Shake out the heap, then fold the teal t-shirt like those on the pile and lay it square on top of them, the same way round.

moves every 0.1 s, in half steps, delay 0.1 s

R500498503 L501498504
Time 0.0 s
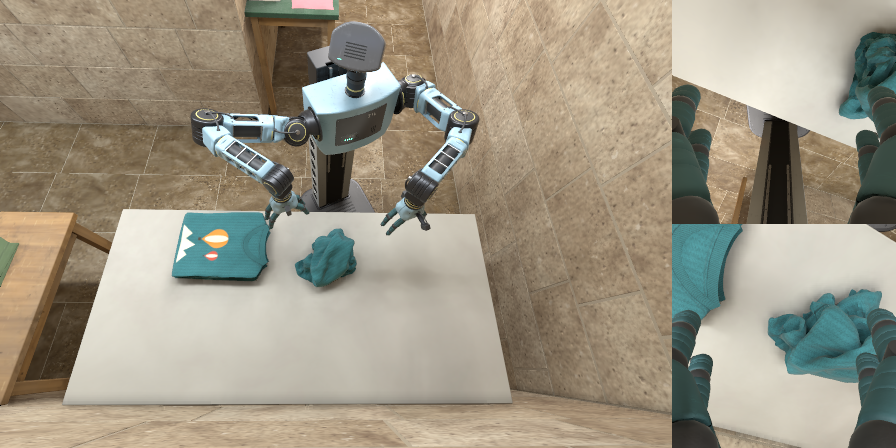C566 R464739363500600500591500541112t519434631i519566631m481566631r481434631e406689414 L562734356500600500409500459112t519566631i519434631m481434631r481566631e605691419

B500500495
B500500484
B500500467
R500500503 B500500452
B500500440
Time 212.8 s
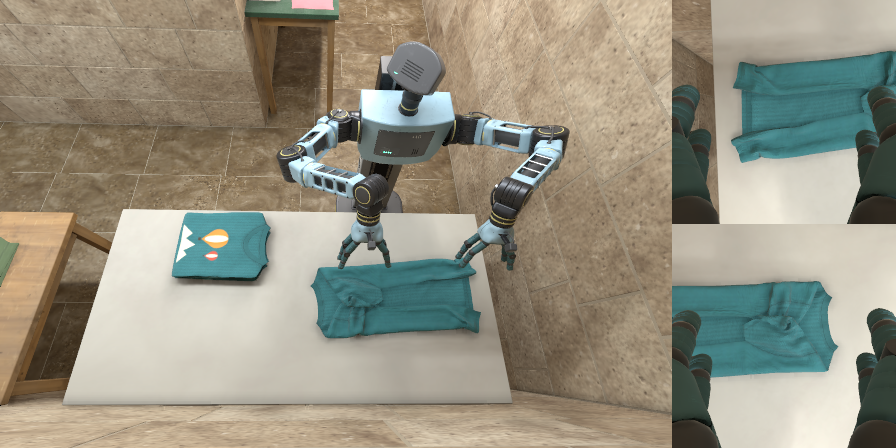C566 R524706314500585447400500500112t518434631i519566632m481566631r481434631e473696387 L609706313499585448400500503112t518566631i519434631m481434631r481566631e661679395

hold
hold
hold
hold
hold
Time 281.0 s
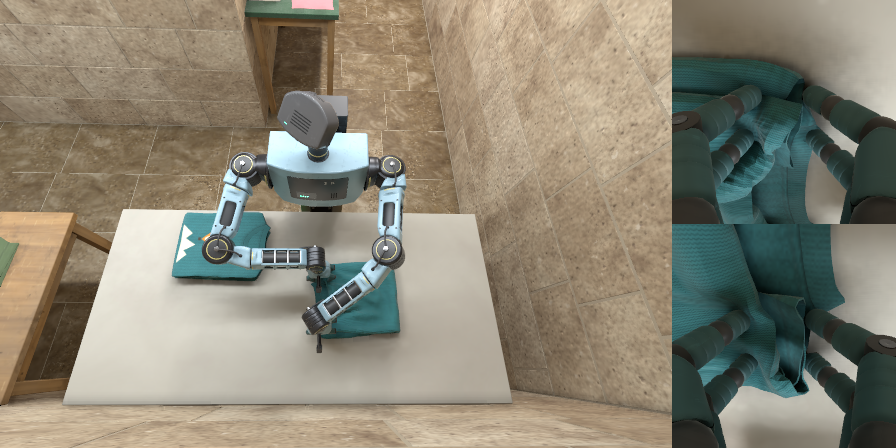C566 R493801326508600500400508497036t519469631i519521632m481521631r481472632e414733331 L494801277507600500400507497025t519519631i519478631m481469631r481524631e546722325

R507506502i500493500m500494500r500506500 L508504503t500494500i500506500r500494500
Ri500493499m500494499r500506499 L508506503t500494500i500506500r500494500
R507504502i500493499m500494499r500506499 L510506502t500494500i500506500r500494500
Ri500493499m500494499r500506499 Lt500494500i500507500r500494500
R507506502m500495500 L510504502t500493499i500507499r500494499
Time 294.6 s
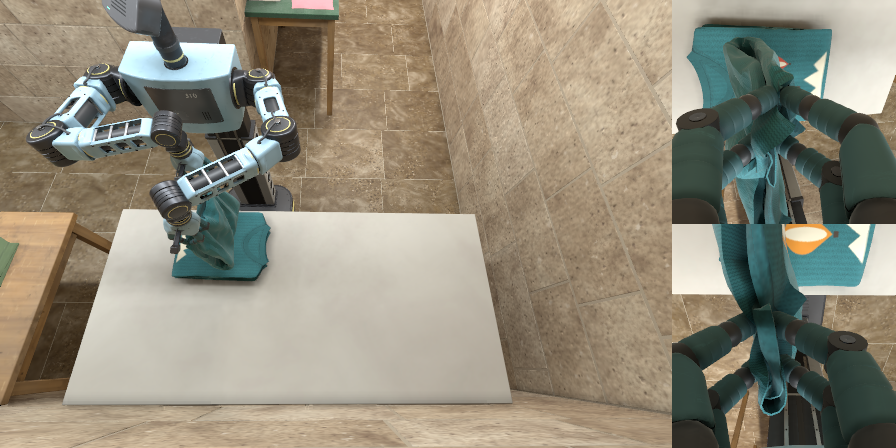C566 R399708380500600500400500500002t518477629i519495628m481499629r481481630e325666379 L400708331479598500402479499000t519505630i519489631m481479629r481497628e469662382

hold
hold
L494498505500500500500
L494498505
hold
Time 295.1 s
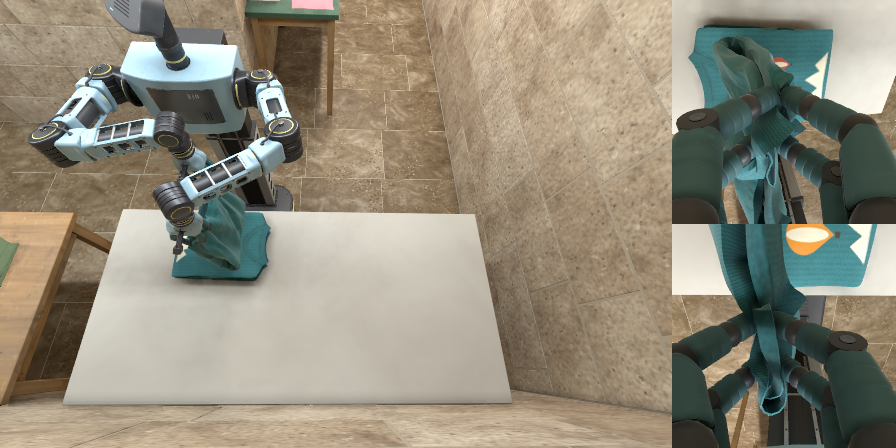C566 R400708380500600500400500500002t518477629i519495628m481499629r481481630e325666379 L400708331479598500402479499000t519505630i519489631m481479629r481497628e469662381

hold
hold
hold
hold
hold
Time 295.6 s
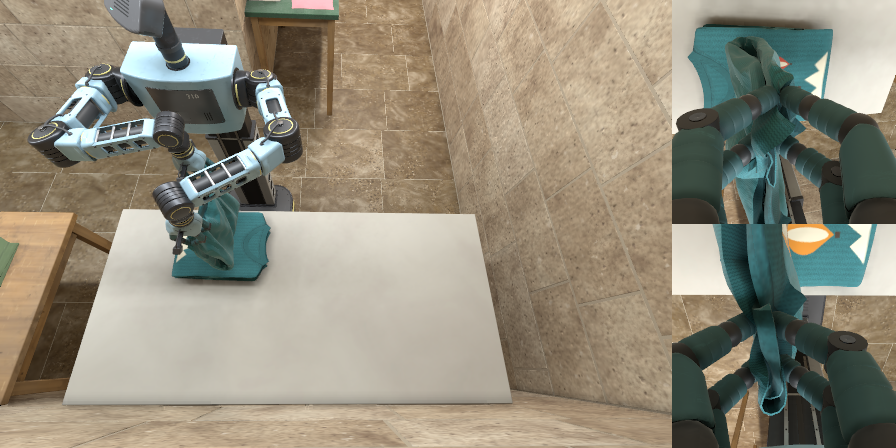C566 R400708380500600500400500500002t518477629i519495628m481499629r481481630e325666379 L400708331479598501402479499000t519505630i519489631m481479629r481497628e469662381

hold
hold
hold
hold
hold
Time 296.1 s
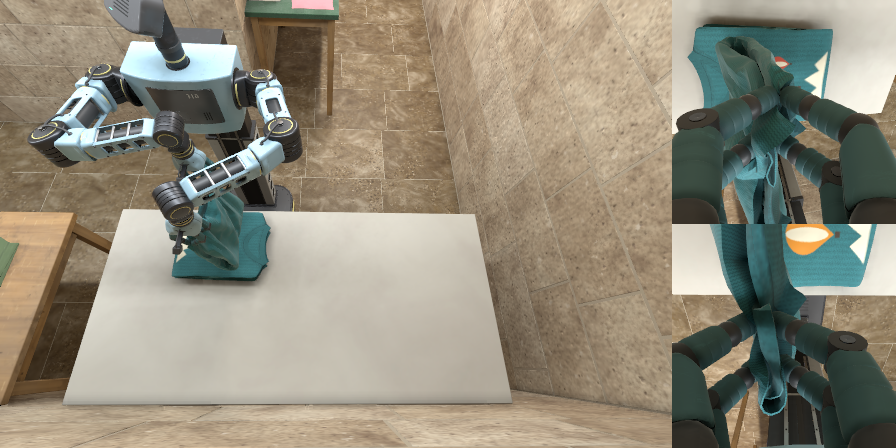C566 R400708380500600500400500499002t518477629i519495628m481499629r481481630e325666379 L400708331479598501402479499000t519505630i519489631m481479629r481497628e469662381

R479500503 L477500504500500506500
R459502504 L457502505499502508500
R441502505500502500500 L440502504499502511500
R434502504 L432502503500502513500
R433502505 L432502503499502514500
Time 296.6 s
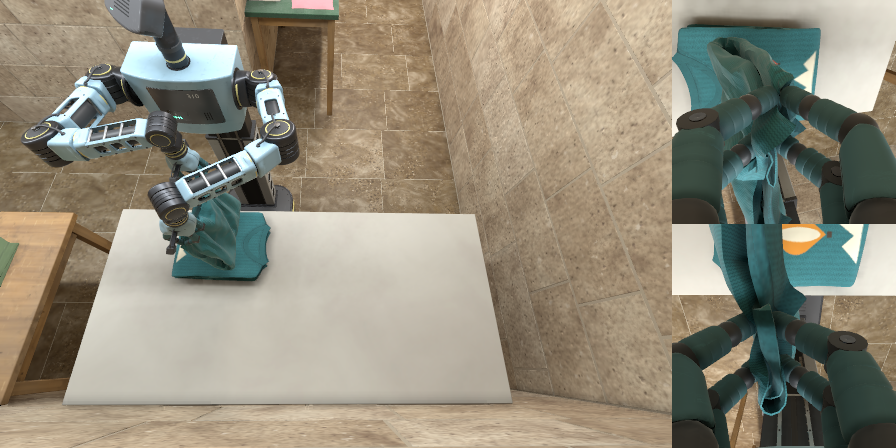C566 R393709380500600500400500500002t518477629i519495628m481499629r481481630e317667380 L393709331474596501404474500000t519505630i519489631m481479629r481497628e465663380

R434502504 L433504505499500514500
R437504504 L436502505499500514500
R437502504500502500500 L436502505500502516500
R437502504 L436502505500502516500r500459448
R437502504 L434504504500502516500
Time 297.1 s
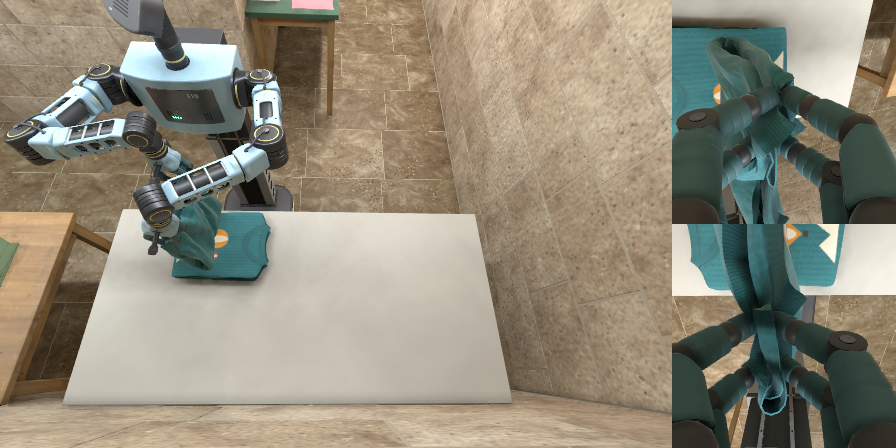C566 R380710380501600500400501501002t518477629i519495628m481499629r481481630e304669383 L379710332464593501407464501000t519505630i519489631m481480629r481497628e459666378

R437504504500502503500 L434504504499502514500
R437504504 L434504504497502515500
R437502504 L437502504497502515500
R440502504501502502500 L437502504499500514500
R446504504 L446504504499500511500
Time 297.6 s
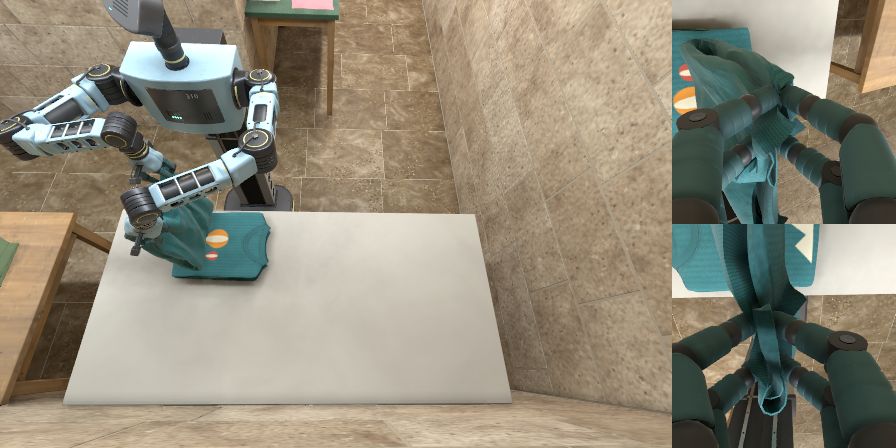C566 R366710380500600500400500502002t518477629i519495628m481499629r481481630e292672389 L365711332455589501411455502000t519505630i519489631m481480629r481498628e451668376

R453508504 L453508504501500510500
R460510503 L460510503499500508500
R464510504 L464510502499500508500
R466508503 L466508503498500507500
R464508504 L467508505498500507500
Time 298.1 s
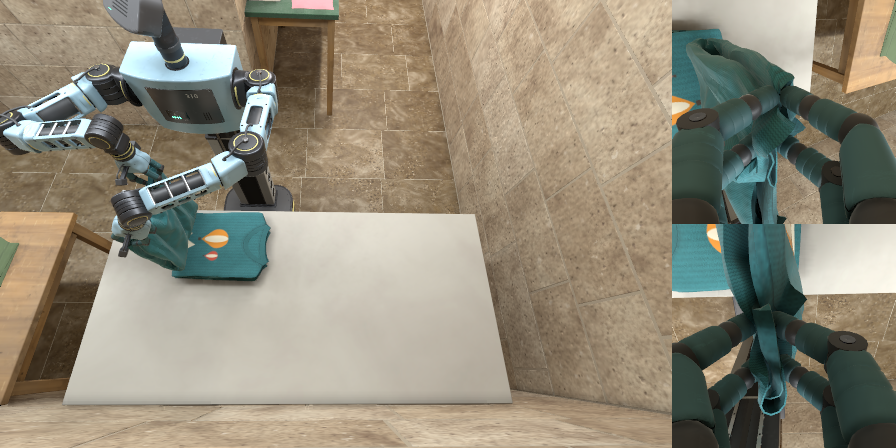C566 R357713380500600500400500503002t518477629i519495628m481499629r481481630e284674394 L356713332450587502413450502000t519505630i519489631m481480629r481498629e445671376

R464508504 L464508504498500507500
R463510503 L464510504499500508500
R464510502 L464510504
R464510502 L466510503501500507500
R466508503 L466510503501500507500
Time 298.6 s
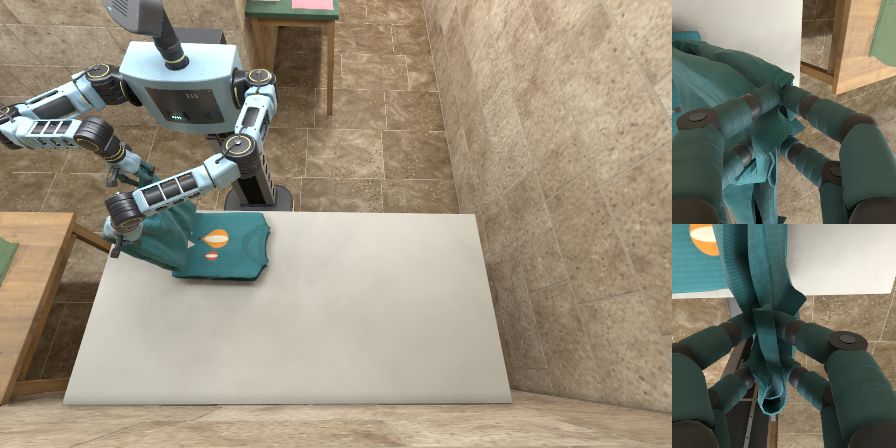C566 R349715380500600500400500502002t518477629i519495628m481499629r481481630e278676401 L348715332447585502415447502000t519505630i519489631m481480629r481498629e440673376

R464508504 L466510503499500508500
R464508504 L466508503
R467508505 L467508505498498507500
R477506504 L477506504
hold
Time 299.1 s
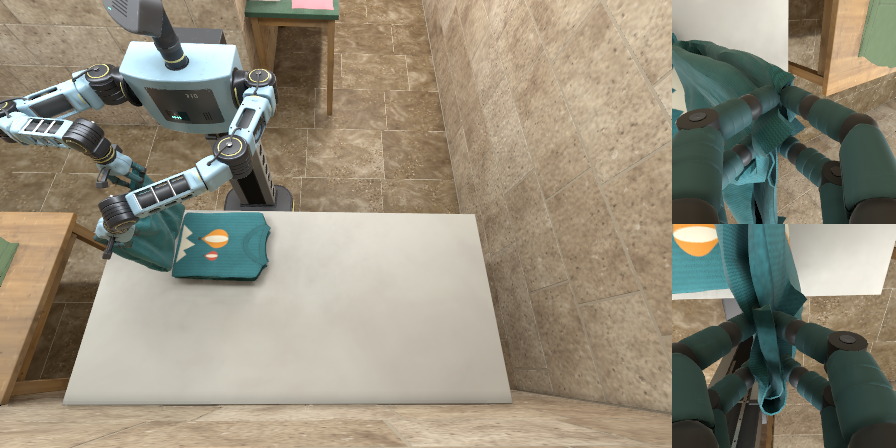C566 R342717381500600500400500502002t518477629i519495628m481499629r481481630e273677407 L340717332443582502418443502000t519505630i519489631m481480629r481498629e434675377

hold
hold
hold
hold
hold
